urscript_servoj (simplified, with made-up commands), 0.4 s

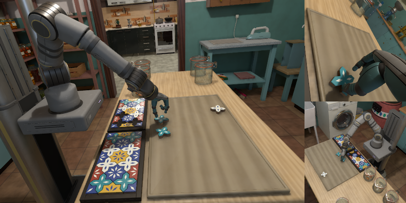R joints 57 37 43 113 23 19 -81, 493 -52 832, 1 0 -100, 82 58 0, 23, tips 13 14 105, 13 63 106, 5 37 62. Torso joints 507. Base. Camera 491 -727 1223, -4 90 -44, 100 1 -8
servoj([0.9879, 0.6436, 0.7467, 1.9716, 0.4041, 0.3366, -1.4053])
rq_move(182)
set_thumb([0.013, 0.014, 0.105])
set_index([0.013, 0.063, 0.106])
set_middle([0.005, 0.037, 0.062])
set_torso([0.507])
set_base([0.000, 0.000, 0.0000])

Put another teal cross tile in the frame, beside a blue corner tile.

servoj([0.9853, 0.6667, 0.7438, 1.9712, 0.3998, 0.3164, -1.4160])
set_base([0.000, 0.000, -0.0001])
